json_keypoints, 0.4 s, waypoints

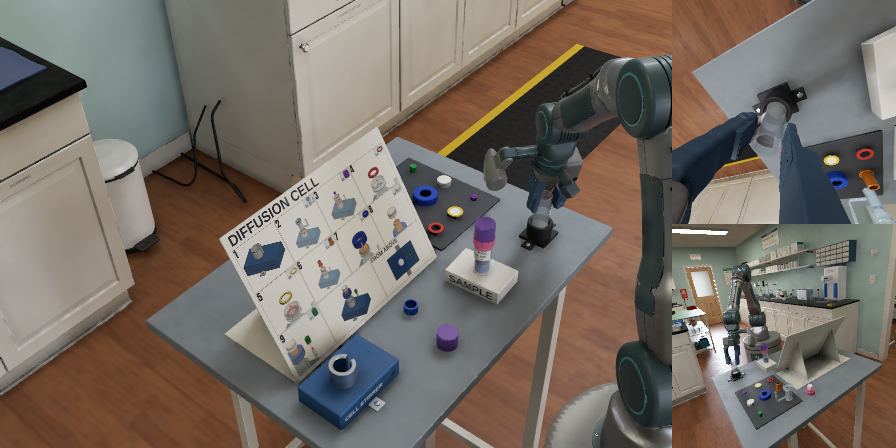R 579 29 94, 28 1 -96, -5 100 0, 33. Base. Camera -677 509 1146, 77 -4 -64, -10 -99 -5
{"arm": {"points": [546.2, 27.2, 209.1, 580.7, 2.1, 93.8, 578.2, 55.4, 93.8]}, "base": [0.0, 0.0, 0.000]}

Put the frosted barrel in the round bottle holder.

{"arm": {"points": [546.5, 27.1, 193.3, 580.3, 18.7, 78.0, 579.4, 38.7, 78.0]}}
